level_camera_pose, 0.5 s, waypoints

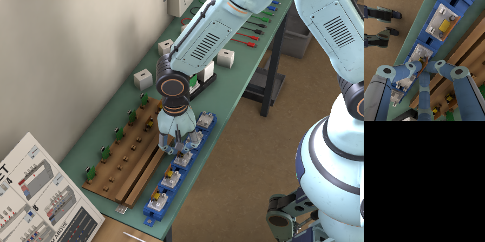R -11 960 726, 5 100 -2, -91 5 42, 9, tips 0 -14 146, 10 6 145, -10 6 145. Base. Camera 1031, 0 76 65, 100 0 0
R497740432505600498409505542009t500500500i500500500m500500500 B500500500

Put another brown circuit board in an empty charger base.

R497738432504600498409505542017t500497500i504502501m496502502 B499500500
